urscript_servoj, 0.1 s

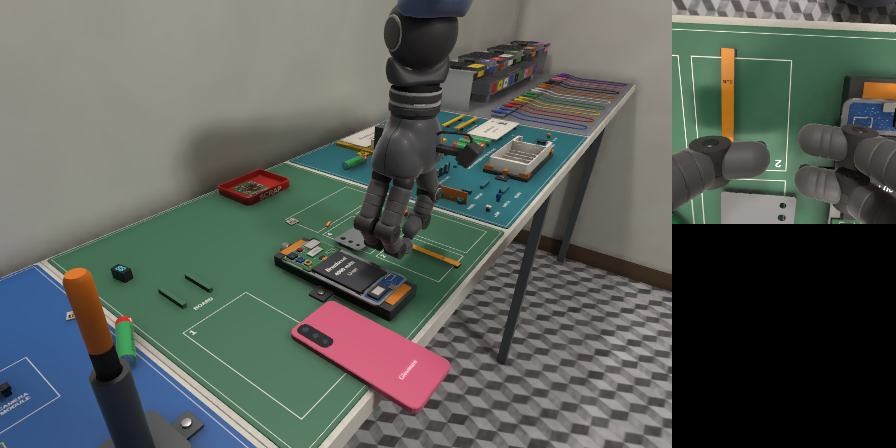R joints 132 24 -122 116 -62 28 62, 666 -71 38, 0 0 -100, -43 90 0, 17, tips 0 -21 159, 15 18 160, -15 18 160. Torso joints 461. Base. Camera 246 230 349, 79 -38 -49, -43 -90 1
servoj([2.2994, 0.4201, -2.1380, 2.0255, -1.0778, 0.4844, 1.0894])
rq_move(227)
set_thumb([0.000, -0.021, 0.159])
set_index([0.015, 0.018, 0.160])
set_middle([-0.015, 0.018, 0.160])
set_torso([0.461])
set_base([0.000, 0.000, 0.0000])

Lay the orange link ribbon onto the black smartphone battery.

servoj([2.3099, 0.4620, -2.1661, 2.0323, -1.0947, 0.4768, 1.0484])
rq_move(231)
set_thumb([0.000, -0.020, 0.158])
set_index([0.015, 0.017, 0.160])
set_middle([-0.015, 0.017, 0.160])
set_base([0.000, 0.000, -0.0001])
